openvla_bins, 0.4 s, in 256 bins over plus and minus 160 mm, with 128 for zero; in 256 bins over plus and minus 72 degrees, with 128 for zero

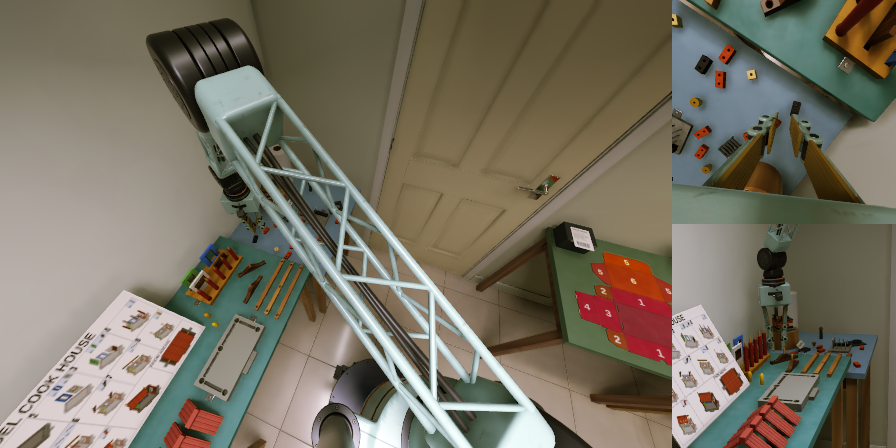R -356 19 1051, 1 57 82, -100 6 -2, 25. Camera 944, 0 -57 -82

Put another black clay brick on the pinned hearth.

114 141 132 128 133 136 37
